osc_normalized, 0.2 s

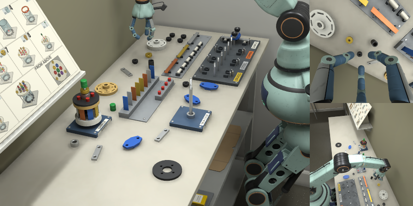R 567 -176 131, 0 0 -100, 17 99 0, 39, tips 0 -28 146, 24 13 147, -24 14 146. Base. Camera 232 1721 977, 13 -84 -52, -99 -13 -4

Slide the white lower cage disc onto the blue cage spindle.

[0.031, -0.320, -0.082, 0.010, -0.001, 0.051, 0.45, 0.000, 0.000, 0.000, 0.000, 0.000, 0.000, 0.000, 0.000, 0.000, 0.000, 0.000, 0.000]
